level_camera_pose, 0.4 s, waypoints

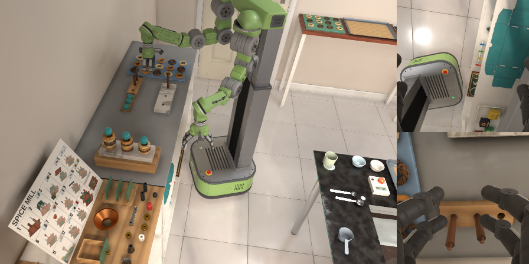R -220 1169 1745, 1 100 0, -12 0 -99, 39, tips 18 -27 147, 18 28 147, -18 27 147, -18 -27 147. L 83 1241 1187, 0 100 0, -100 0 0, 126, tips 18 74 147, 18 -74 147, -18 -74 147, -18 74 147. Base. Camera 1311, 5 70 72, 100 -7 0
R445792686501600500488500401039t500500500i500500500m500500500r500500500 L521810547500600500400500500126t500500500i500500500m500500500r500500500 B500500500

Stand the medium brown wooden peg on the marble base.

R420794695500600500488500401038t500501500m500499500
